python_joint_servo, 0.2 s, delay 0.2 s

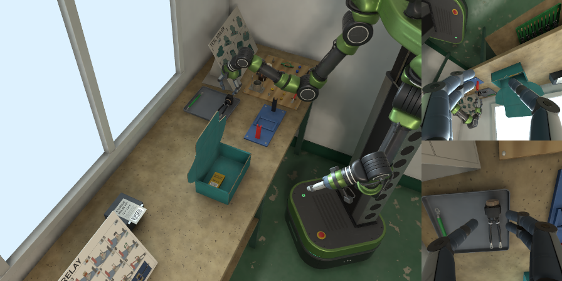R joints 23 16 104 -11 -81 -165, 553 -446 899, 0 1 -100, -76 65 0, 48, tips 0 -33 146, 12 32 146, -12 32 146. L joints 41 12 142 44 -109 -163, 423 329 1085, 21 -47 -85, 96 26 9, 59, tips 0 38 146, 12 -37 146, -12 -38 147. Torso joints 597. Base. Camera 972 1053 2243, -14 -65 -75, -98 21 0
right.servo_j([0.409, 0.271, 1.813, -0.186, -1.409, -2.875])
right.gripper.move(0.048)
right.move_thumb(0.000, -0.033, 0.146)
right.move_index(0.012, 0.032, 0.146)
right.move_middle(-0.012, 0.032, 0.146)
left.servo_j([0.714, 0.206, 2.479, 0.770, -1.907, -2.843])
left.gripper.move(0.059)
left.move_thumb(0.000, 0.038, 0.146)
left.move_index(0.012, -0.037, 0.146)
left.move_middle(-0.012, -0.038, 0.147)
torso.move(0.597)
base.move(0.000, 0.000, 0.000)

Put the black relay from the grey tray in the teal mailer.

right.servo_j([0.414, 0.229, 1.753, -0.181, -1.306, -2.869])
right.gripper.move(0.053)
right.move_thumb(0.000, -0.036, 0.145)
right.move_index(0.012, 0.035, 0.146)
right.move_middle(-0.012, 0.035, 0.146)
left.move_thumb(0.000, 0.039, 0.146)
left.move_index(0.012, -0.037, 0.147)
